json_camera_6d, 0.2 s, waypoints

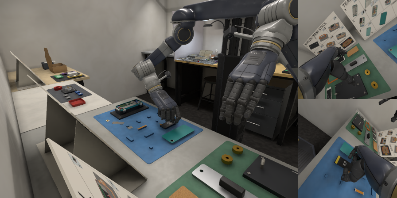R 82 95 723, 5 92 38, 63 26 -73, 23, tips 16 21 107, 16 73 108, 6 44 74, -10 40 66, -21 39 60. L 218 22 427, 5 92 38, 77 -28 57, 96, tips 15 12 123, 21 -106 124, 4 -106 125, -13 -107 122, -28 -104 102. Base. Camera 386, -5 -92 -38
{"right": {"position": [0.082, 0.095, 0.723], "rotation": [0.773, -0.280, 0.570, 0.633, 0.264, -0.728], "gripper": 0.023, "thumb": [0.016, 0.021, 0.107], "index": [0.016, 0.073, 0.108], "middle": [0.006, 0.044, 0.074], "ring": [-0.010, 0.040, 0.066], "little": [-0.021, 0.039, 0.060]}, "left": {"position": [0.218, 0.022, 0.427], "rotation": [-0.632, -0.264, 0.728, 0.773, -0.280, 0.570], "gripper": 0.096, "thumb": [0.015, 0.012, 0.123], "index": [0.021, -0.106, 0.124], "middle": [0.004, -0.106, 0.125], "ring": [-0.013, -0.107, 0.122], "little": [-0.028, -0.104, 0.102]}, "base": [0.000, 0.000, 0.000]}

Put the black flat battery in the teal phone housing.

{"right": {"position": [0.083, 0.106, 0.728], "rotation": [0.773, -0.280, 0.569, 0.632, 0.263, -0.729], "gripper": 0.022, "thumb": [0.016, 0.021, 0.106], "index": [0.017, 0.073, 0.108], "middle": [0.006, 0.044, 0.074], "ring": [-0.010, 0.040, 0.066], "little": [-0.022, 0.039, 0.060]}, "left": {"position": [0.218, 0.022, 0.427], "rotation": [-0.632, -0.263, 0.728, 0.773, -0.279, 0.570], "gripper": 0.096, "thumb": [0.015, 0.012, 0.123], "index": [0.021, -0.106, 0.124], "middle": [0.004, -0.106, 0.125], "ring": [-0.013, -0.107, 0.122], "little": [-0.028, -0.104, 0.102]}, "base": [0.000, 0.000, 0.000]}
